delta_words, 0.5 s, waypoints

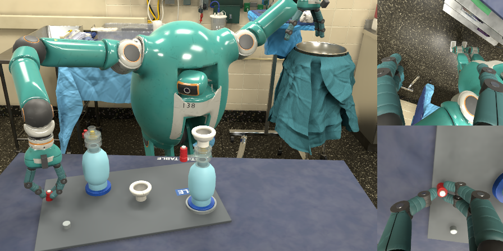R -374 613 831, -4 100 -3, 91 5 41, 7, tips 0 -12 143, 12 14 146, -12 11 145. L 418 286 1346, 0 100 0, -90 -1 -43, 126, tips 0 75 145, 12 -74 147, -12 -74 147. Base. Camera 647, 1 44 90, 100 -1 0

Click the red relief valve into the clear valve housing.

R right 7 up 52 away 12 ccw 4 close 7t500516493i500484493m500489496 L right 0 B500500500
